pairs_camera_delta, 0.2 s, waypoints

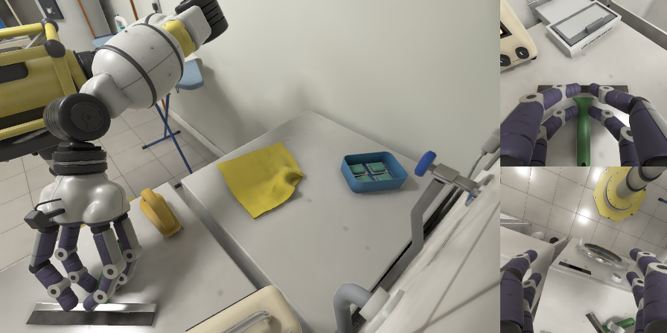R -702 141 515, 4 72 69, 48 -62 62, 202, tips 30 -117 235, 29 116 235, -29 116 235, -29 -116 235. L -314 246 492, 1 99 12, -100 0 5, 15, tips 29 22 232, 29 -18 230, -29 -24 232, -29 24 232. Camera 1396, -4 -72 -69

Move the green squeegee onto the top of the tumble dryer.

R: position x=+0 y=+0 z=+0 | L: position x=+0 y=+1 z=+0 grip=+15 thumb thumb_x=+0 thumb_y=+9 thumb_z=+2 index index_x=+0 index_y=-12 index_z=+3 middle middle_x=+0 middle_y=-6 middle_z=+1 ring ring_x=+0 ring_y=+6 ring_z=+1
